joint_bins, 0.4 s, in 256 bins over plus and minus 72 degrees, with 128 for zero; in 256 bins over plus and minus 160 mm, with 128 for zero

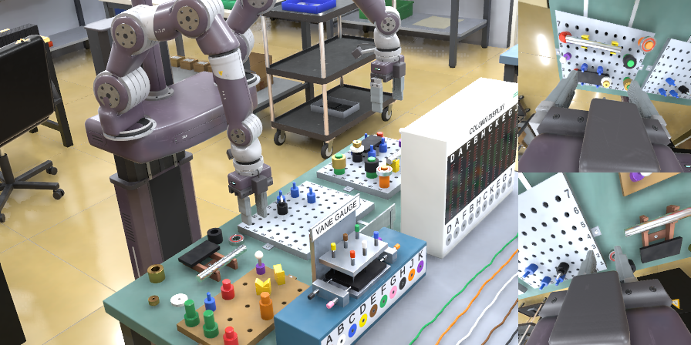R joints -19 28 36 107 1 9 27, 354 -86 93, -1 0 -100, -16 -99 0, 36. L joints 34 33 8 100 0 39 -34, 403 424 215, 0 0 -100, 0 -100 0, 94. Torso joints 827. Base. Camera 1320 -1019 892, -63 63 -46, 74 67 -10

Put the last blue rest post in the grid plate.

158 132 125 122 132 133 87 97 128 128 128 128 128 128 128 255 128 128 128 128
